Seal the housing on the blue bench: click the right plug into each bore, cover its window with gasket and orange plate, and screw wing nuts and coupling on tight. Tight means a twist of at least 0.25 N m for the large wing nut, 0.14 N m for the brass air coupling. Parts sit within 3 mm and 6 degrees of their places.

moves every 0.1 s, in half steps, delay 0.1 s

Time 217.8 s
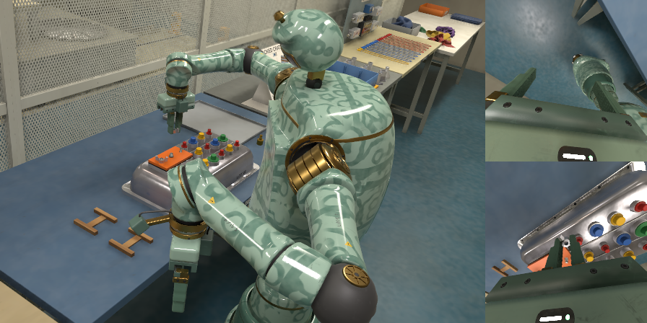C528 R471669596499600501573500568015e524616645 L493656416500600500500500600110e550612373

R539502420498456498500
R526518448498472498500
R514528474
R506520492
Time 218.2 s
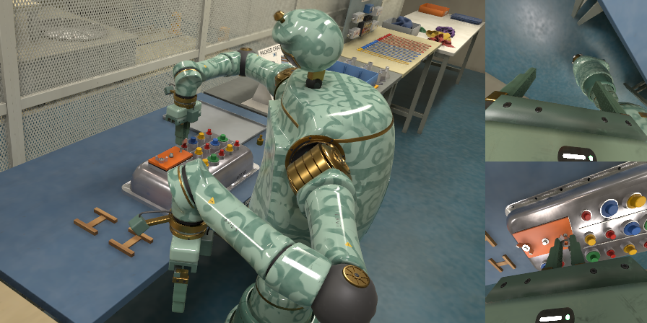C528 R476672584500600500558500582015e520618643 L493656416500600500500500600110e550612373

R502508498
hold
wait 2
R500500500
R498502502
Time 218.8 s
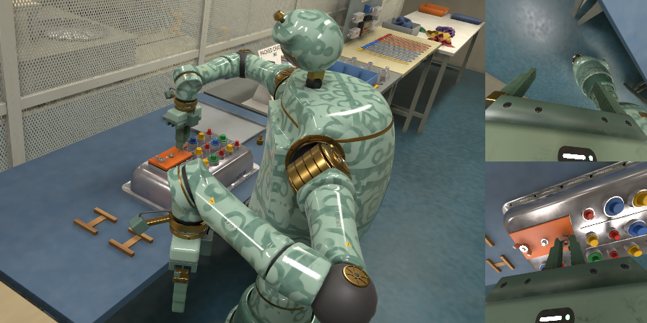C528 R477673584500600500558500582015e519618642 L493656416500600500500500600110e550612373

R498506502
R500510500
R502510500
R502510500
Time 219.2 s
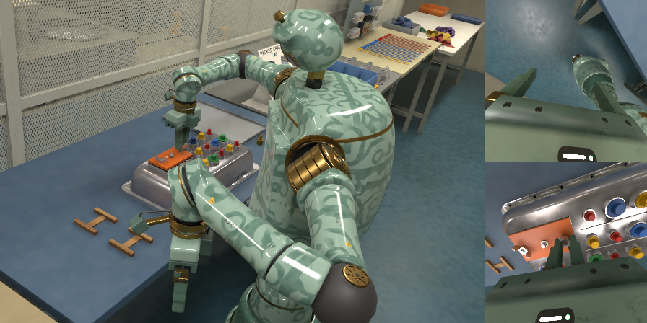C528 R476675584500600500558500582015e520619642 L493656416500600500500500600110e550612373

R500512500
R500512500
R500510500
R500500500
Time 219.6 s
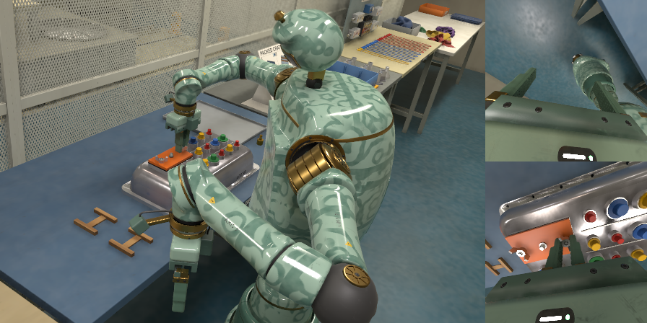C528 R476676584500600500558500581015e520620642 L493656416500600500500500600110e550612373

hold
hold
hold
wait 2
R500498498500546500500
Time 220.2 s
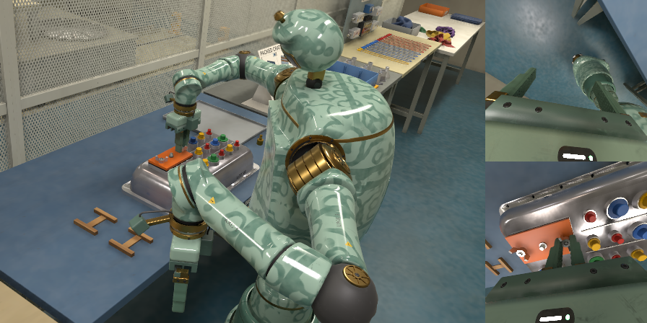C528 R476676584500600500558500581015e520620642 L493656416500600500500500600110e550612373

R500498498502592500500
R500498498502612500500
R500498498502614500500
R500498500500616500500
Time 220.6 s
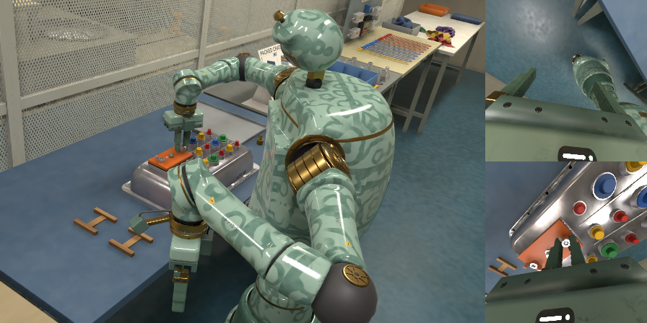C528 R476676584500600500591500542015e520622642 L493656416500600500500500600110e550612373

R500498500500606500531
R500498500500566500500
hold
R502500500
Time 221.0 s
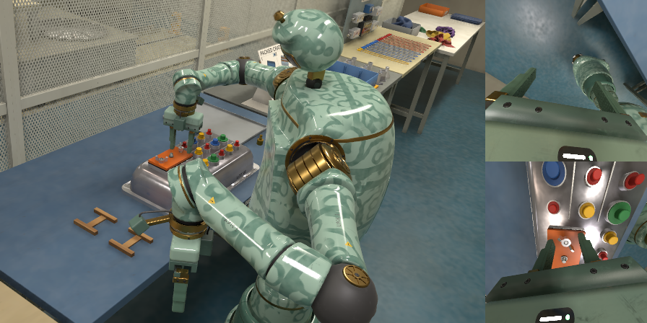C528 R476676584500600500596500472046e520625642 L493656416500600500500500600110e550612373

R504498502500496500500
R516488512500494500500
R528478522500490500500
R534482522500488500500
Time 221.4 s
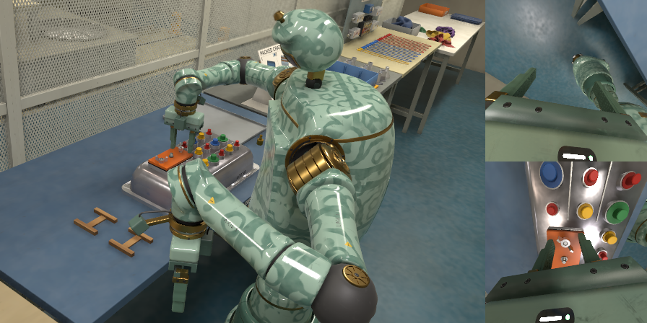C528 R478674585500600500597500474046e524622644 L493656416500600500500500600110e550612373

R534492514500486500500
R534498504500484498500
R534498498500484498500
R528500486500484498500
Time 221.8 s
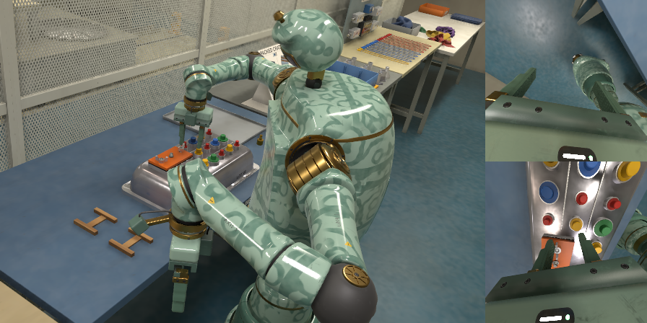C528 R485673588500600500599500485047e529620646 L492656416500600500500500600110e550612373

R518500476500484500500
R506500470500484500500
R500500468500484500500
R494500468500484500500
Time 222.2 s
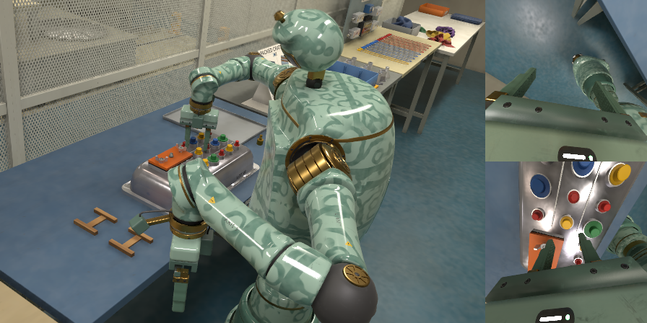C528 R488673583500600500600500496046e525622644 L493656416500600500500500600110e550612373

R488498472500484500500
R476500484500484500500
R468500494498484500500
R468500506498484500500
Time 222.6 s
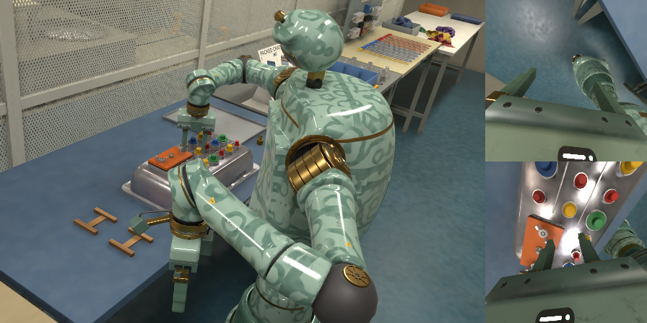C528 R485673579500600501600500507046e519623642 L493656416500600500500500600110e550612373

R470500516500484500500
R478500528500486500500
R486500536500486502500
R492500540500484502500
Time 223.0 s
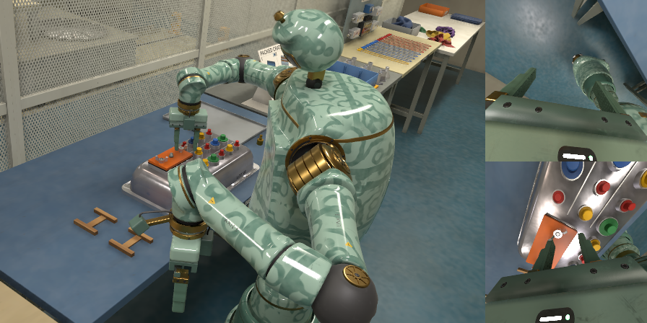C528 R479673582501600500598499519046e521622643 L493656416500600500500500600110e550612373

R496500540500484500500
R506500534500486500500
R520500526500486500500
R530498518500484500500
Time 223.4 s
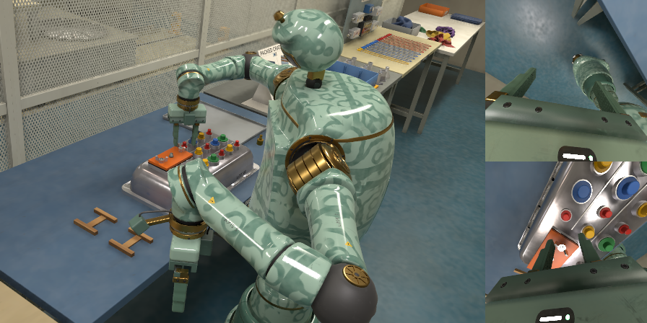C528 R479673590500600500595500530046e527619646 L493656416500600500500500600110e550612373

R532498512500484500500
R532500498500486500500
R526500486500486500500
R514500486
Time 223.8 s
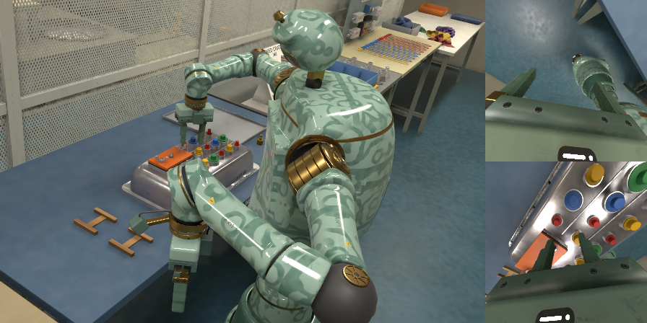C528 R485673591500600500592500540046e532618647 L493656416500600500500500600110e550612373

R506498492500496498500
hold
hold
R508500486500494500500
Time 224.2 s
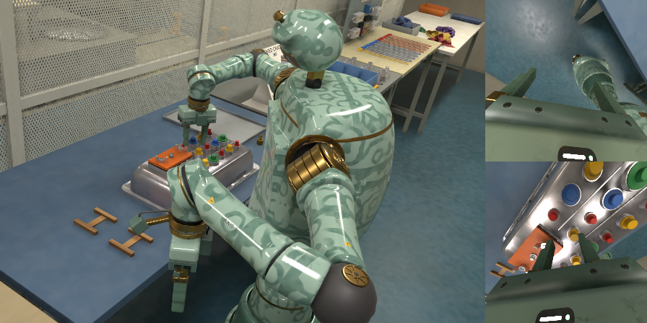C528 R486673590500600500590500543046e531618647 L493656416500600500500500600110e550612373

R512500476500488500500
R508500470500484500500
R498498470500484500500
R484500474498484500500
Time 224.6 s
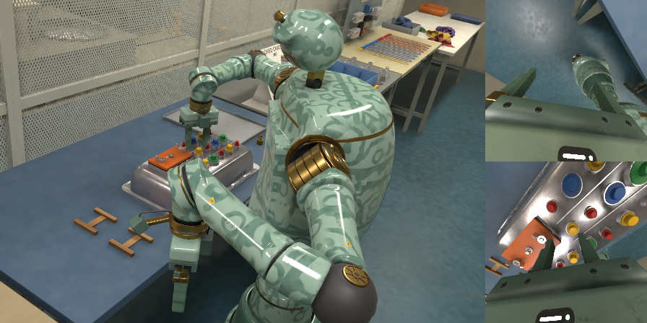C528 R488673585500600501586500550046e527620645 L493656416500600500500500600110e550612373

R474500480498484500500e468502486
R468500492500484500500
R466500502500484500500
R468500516500484500500
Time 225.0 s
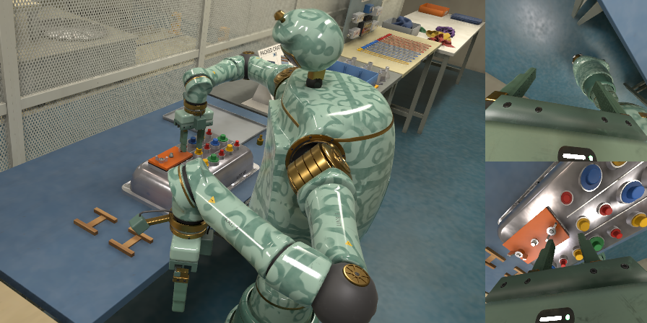C528 R483673582500600500581500559046e522620643 L493656416500600500500500600110e550612373

R472500526498484500500
R474500532498484502500
R480500534500486502500
R494500534502486500500
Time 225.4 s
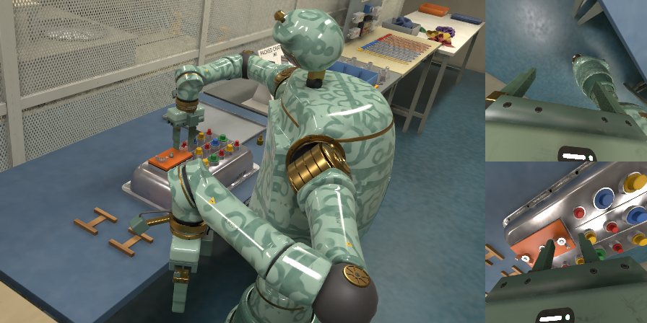C528 R477673587500600500573500568046e523619644 L493656416500600500500500600110e550612373

R506500532500484500500
R518500528500484500500
R524498524500486500500
R530500510500486500500
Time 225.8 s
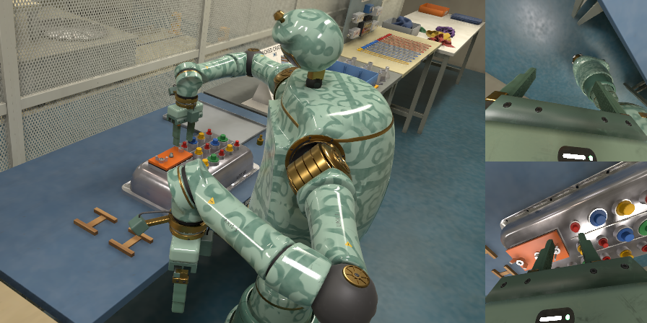C528 R478674594500600500564500577046e529617646 L493656416500600500500500600110e550612373

R530500494500484500500
R530500484500484500500
R528498482500484498500
R522498478500484498500
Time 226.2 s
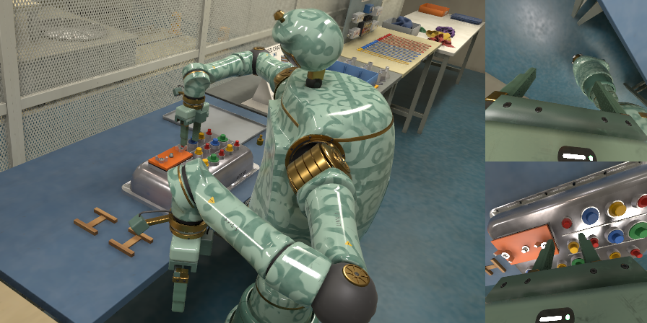C528 R483674593500600500555500583046e532616647 L492656416500600500500500600110e550612373

R510498472500484500500
R494500470500484500500
R484500470500484500500
R476500478500484500500
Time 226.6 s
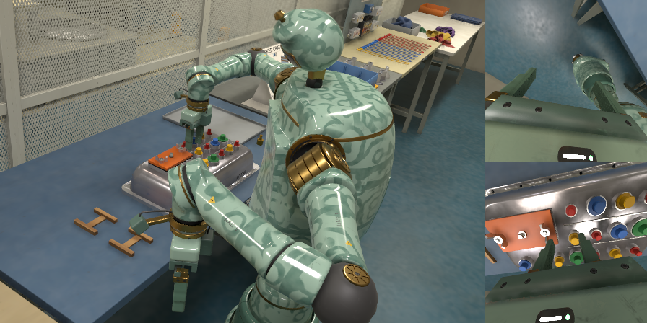C528 R484674587500600500545500589046e526618645 L493656416500600500500500600110e550612373

R468500488500484500500
R462500502498486500500
R462500510498486502500
R464500518500486502500
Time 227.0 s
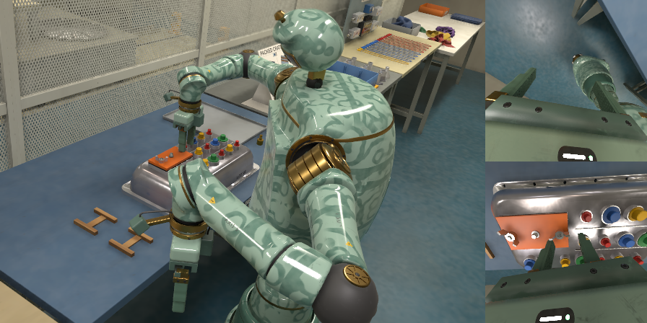C528 R478674586501600500535500594046e522619643 L493656416500600500500500600110e550612373

R468500520500484502500
R480500526500484500500
R492500532500486500500
R504500532500486500500
